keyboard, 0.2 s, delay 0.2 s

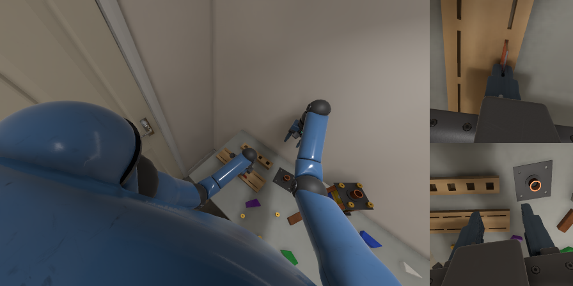R 404 616 422, -1 100 -1, 81 0 -59, 52. L 171 842 343, 0 100 0, -71 0 -70, 2. Base. Camera 891, 0 83 56, 100 0 0

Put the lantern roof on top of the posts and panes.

R> d5 f21 s12 L> r17 x2
